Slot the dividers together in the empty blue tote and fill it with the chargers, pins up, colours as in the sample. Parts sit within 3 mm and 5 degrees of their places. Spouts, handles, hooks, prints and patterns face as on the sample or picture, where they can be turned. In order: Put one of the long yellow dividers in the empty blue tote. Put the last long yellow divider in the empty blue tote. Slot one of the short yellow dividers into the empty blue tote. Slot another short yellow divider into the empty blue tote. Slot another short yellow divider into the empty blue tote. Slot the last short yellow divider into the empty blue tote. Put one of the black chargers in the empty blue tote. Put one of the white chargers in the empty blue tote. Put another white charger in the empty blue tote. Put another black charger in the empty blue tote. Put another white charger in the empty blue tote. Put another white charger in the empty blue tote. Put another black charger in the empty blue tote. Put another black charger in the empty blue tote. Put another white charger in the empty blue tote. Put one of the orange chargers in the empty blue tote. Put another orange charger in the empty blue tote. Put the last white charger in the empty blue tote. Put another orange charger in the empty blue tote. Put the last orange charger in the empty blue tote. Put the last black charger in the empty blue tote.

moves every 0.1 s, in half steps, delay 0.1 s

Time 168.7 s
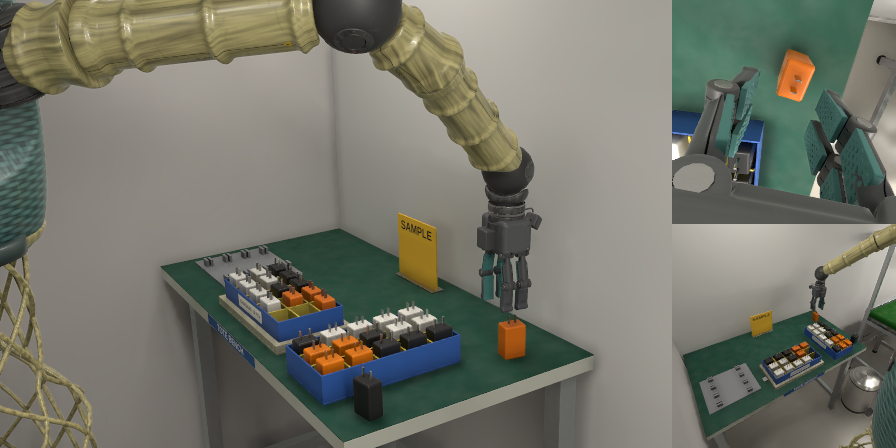C517 R570642580498600500534501406051e505511510

hold
R495496504501500498500
R495496504
hold
hold
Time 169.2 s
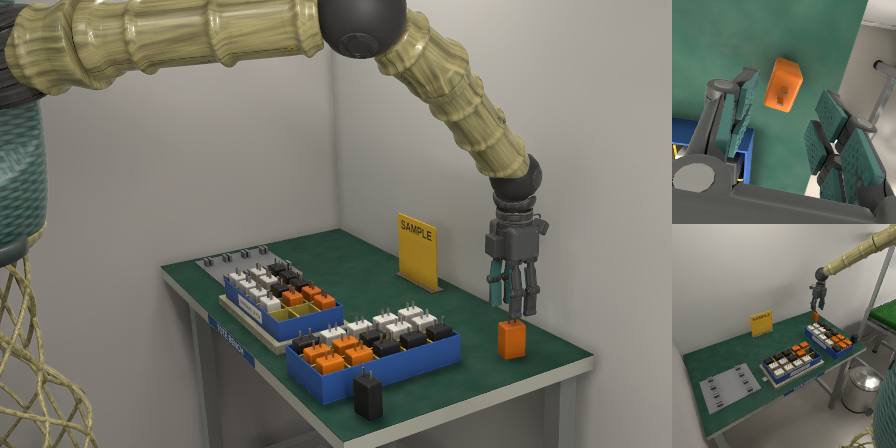C517 R571643580499600501535501406051e505511510

hold
hold
hold
R495498501
hold
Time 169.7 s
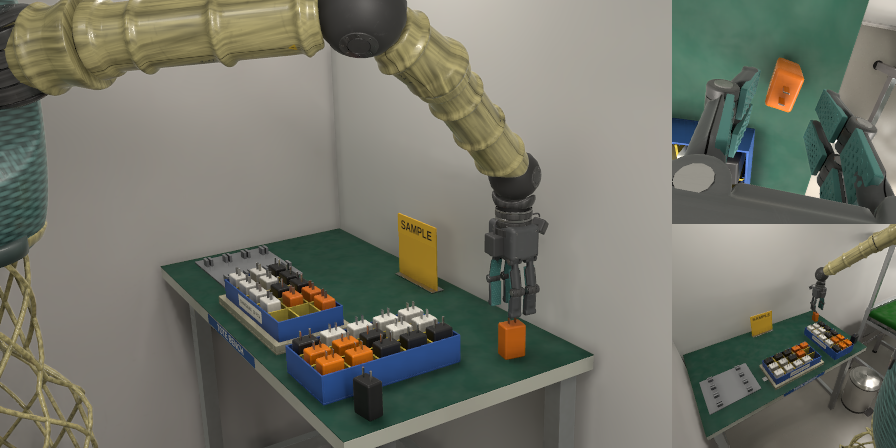C517 R571643580499600501535501406051e505511511

R497500501
hold
hold
R500524500500506500500
R502546501500510500500
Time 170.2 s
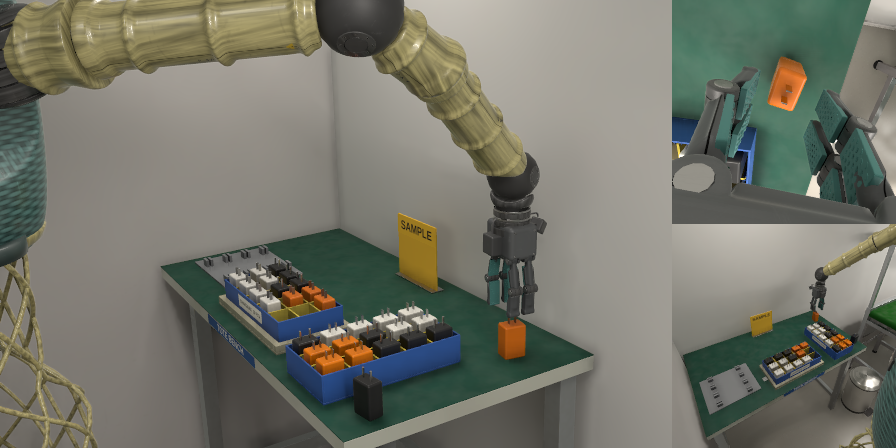C517 R570643580499600500535501406051e505511511

R502548501500508500500
R501538498
R498518499
R497502501
hold
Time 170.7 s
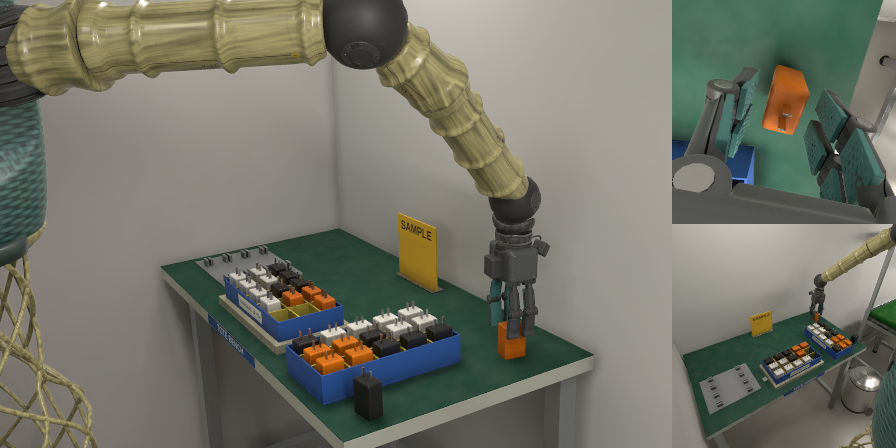C517 R571653580499600500529501404051e507516516

R496496502500500500466
hold
hold
hold
hold
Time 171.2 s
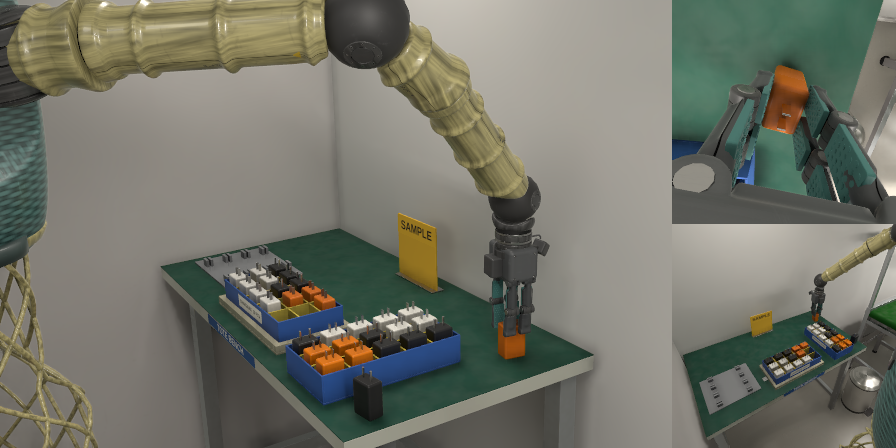C517 R571653580499600501530501404029e507515516

hold
hold
hold
R501498498
hold
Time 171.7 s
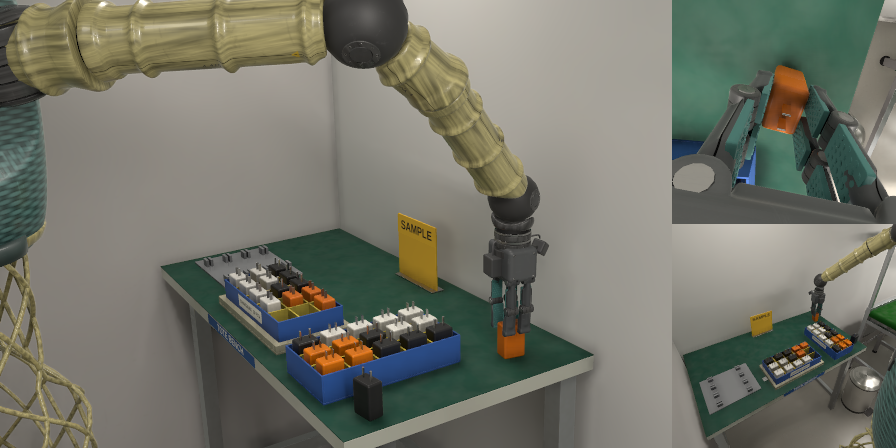C517 R571653580499600501530501404029e507515516

hold
hold
R498472499500502500500
R495440501500506500500e491474467
R473412507500516500500e486458453
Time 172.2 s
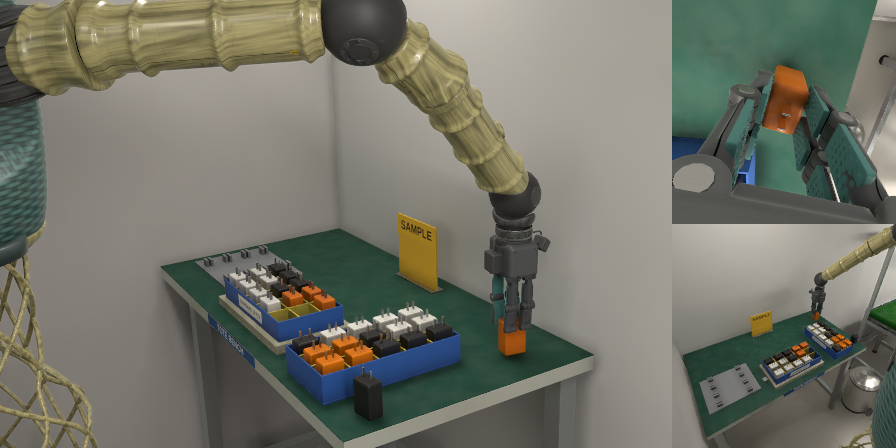C517 R571649580499600501528501404029e507515515

R447402516498528499500e481452445
R420414528498538499500
R396438537499544502500
R384460542499548502500e489478475
R377478543499550502500e493486484
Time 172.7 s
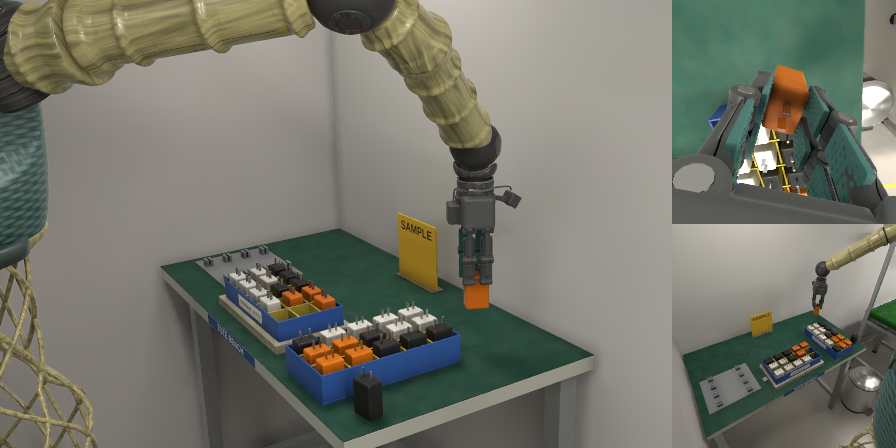C517 R552629586500600501497501400029e502503502

R375490542499552502500e496486495
R375496542499552502500e499484506
R377500543499552502500e502488513
R378498544501554503500e504492516
R379500539501552503500e506488526
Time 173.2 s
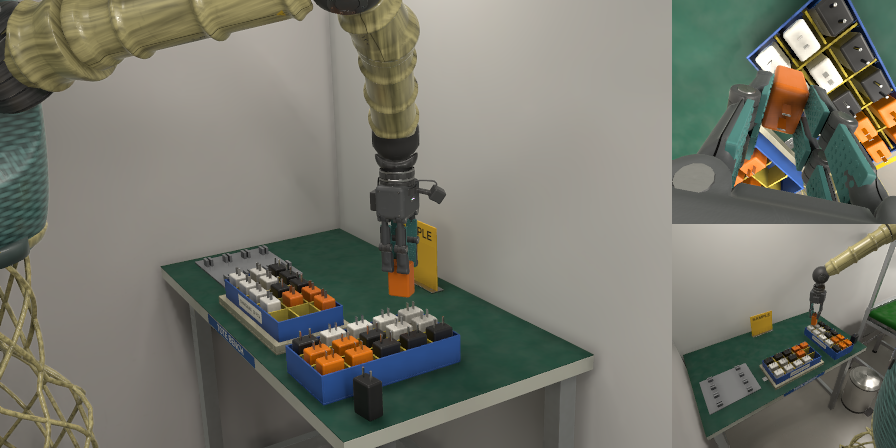C517 R519626597500600500449500414029e501497502

R382502537501550503500e508488534
R386504534502546501500e509490544
R389506533501542503500e511490557
R394516532501536503500e513498565
R406522532500528500500e514506568
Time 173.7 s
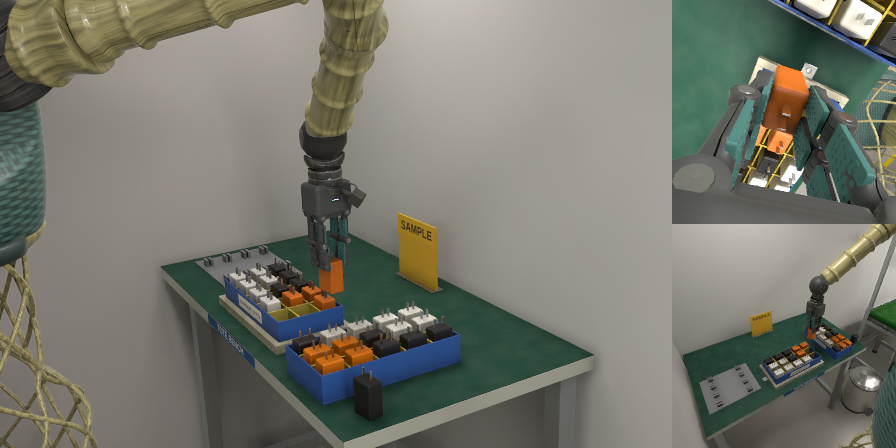C517 R487627607499600501417500444029e503493514

R434528522500516500500
R465530512501506503500
R489520503
R498508499
hold
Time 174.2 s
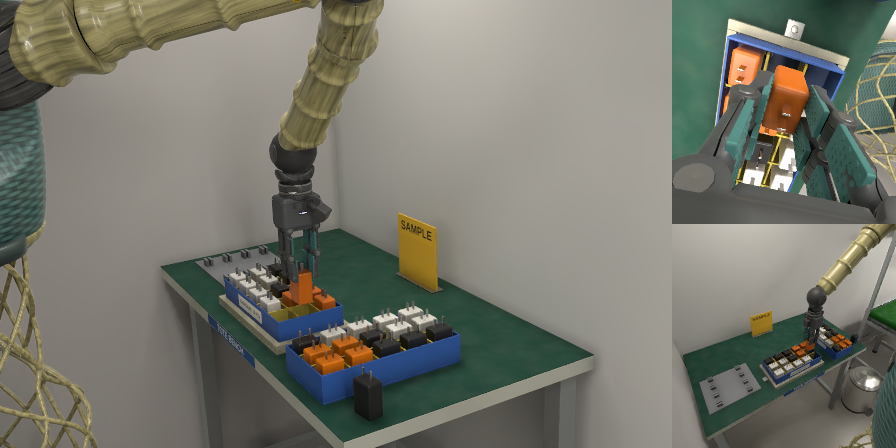C517 R475634611498600501412499453029e506495527

hold
hold
hold
hold
R501500498
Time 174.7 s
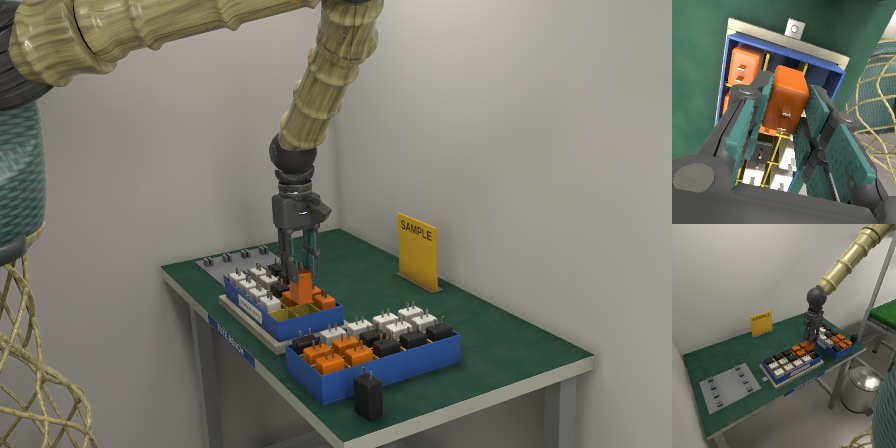C517 R475634611498600501412499453029e506495527

R500500500
hold
hold
hold
R500524500501500498500
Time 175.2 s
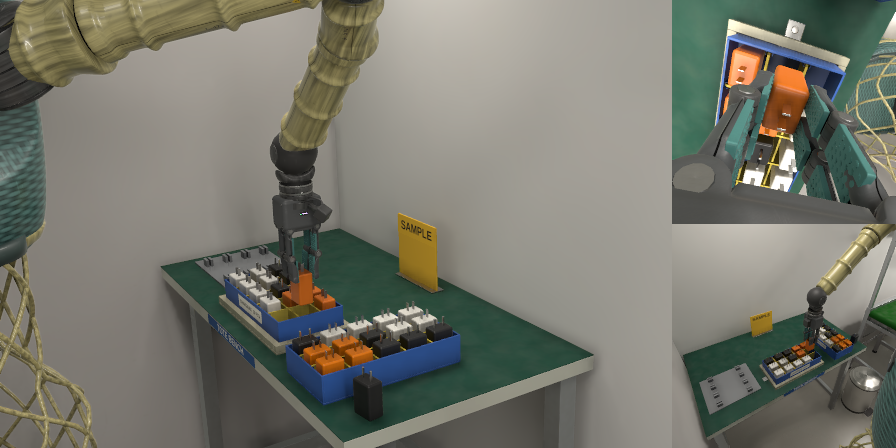C517 R475634611499600501412499453029e506495527

R500550500502500497500
R502564501e509538528
R499562502e509540524
R498548499
R498530499
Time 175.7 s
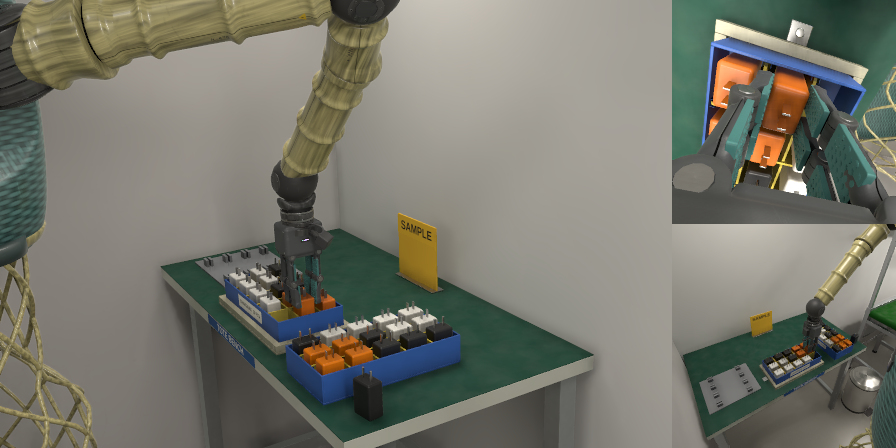C517 R476649611500600502412501453029e508504535

R497512501
hold
hold
hold
R500502500500500500510
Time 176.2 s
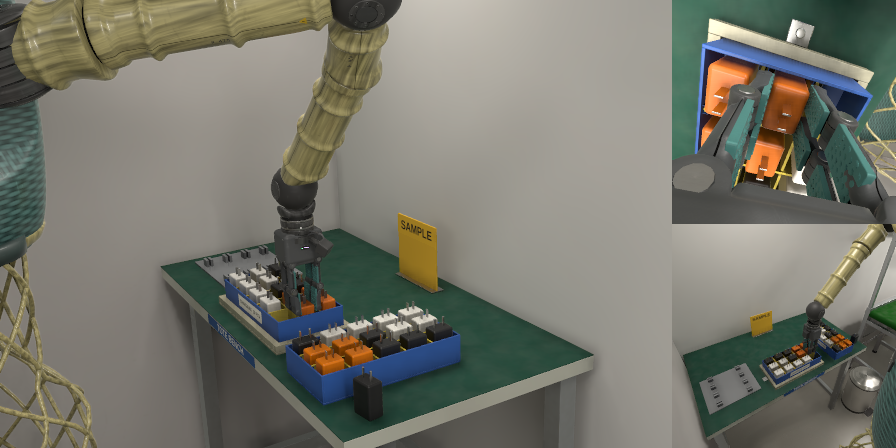C517 R475651611500600502412501453029e508505536

R500500500500500500504
hold
hold
R499494502
R499490502
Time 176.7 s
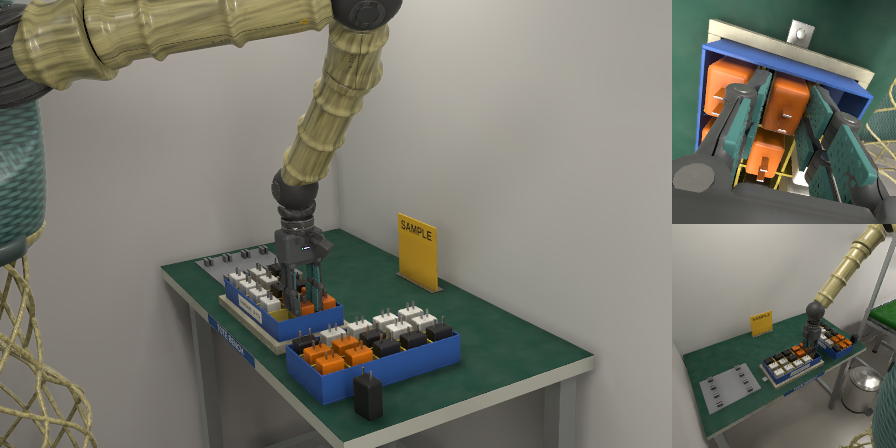C517 R476651611500600502412501453033e508505536

R499474497
R502456488500500500518
R516454456e488478420
R529466420500498500500e481492381
R536480396e472500355
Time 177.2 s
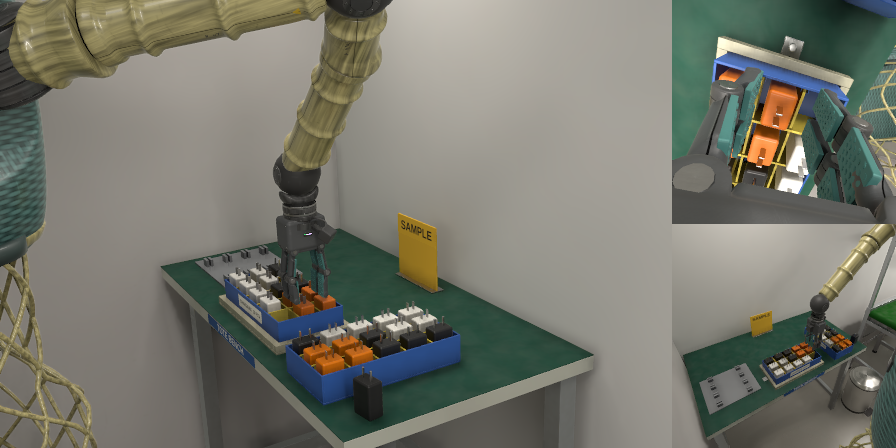C517 R479641602500600502412501452051e506500518

R540490389498498499500e463514350
R533496406497496501500e461524367
R525498427e462530393
R523498435497498498500e460536401
R521500443497498498500e459542410
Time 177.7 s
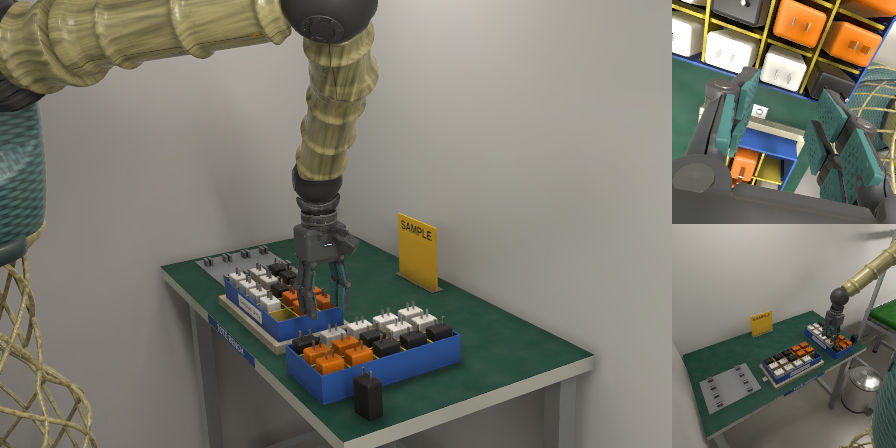C517 R487640580499600502413500450051e497505489

R513500457
R511500469e474528453
R509500475e482512471
R507500479498498499500e491490488
R507498476
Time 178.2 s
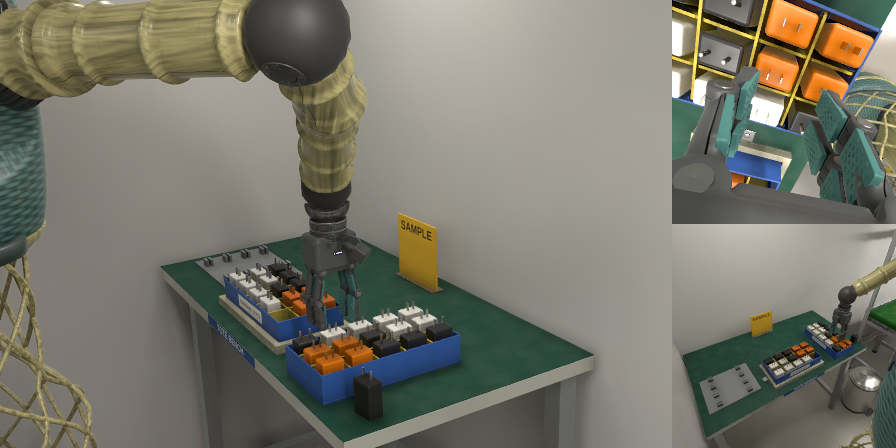C517 R491640569500600501414500449051e487513470

R508498474
R508498474
R508500474e501456510
R514500464499498502500e499448513
R524500429e494414522
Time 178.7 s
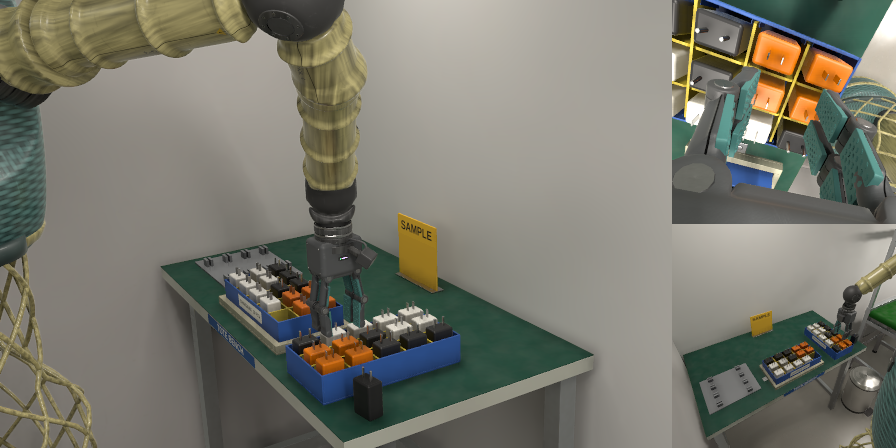C517 R494640561499600501415500448051e488500473

R536500401498498499500e493388537
R539500396498496499500e499386562
R531504409e509406581
R524508438e513440574
R515510462e513470554
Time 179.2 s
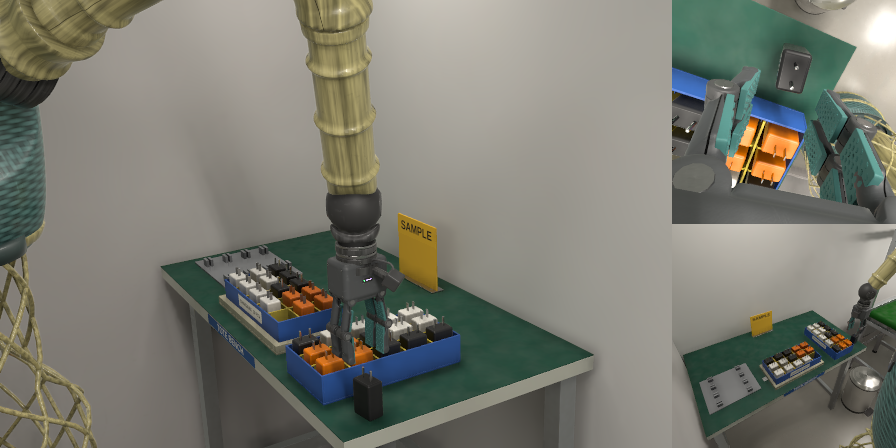C517 R503642537499600501416500446051e488474489

R506506481e507488527
hold
hold
hold
hold
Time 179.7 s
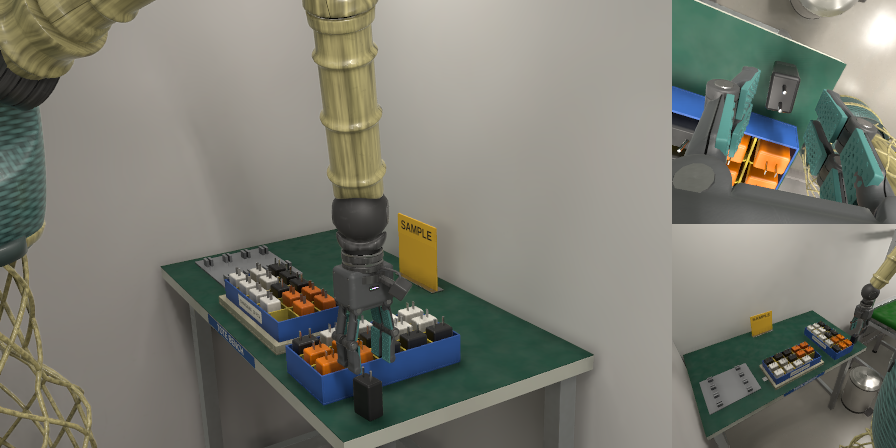C517 R504643534499600500416500446051e489473493

hold
R497522501500492500500
R496544502500486500500
R497548501500490500500e512554479
R500536500
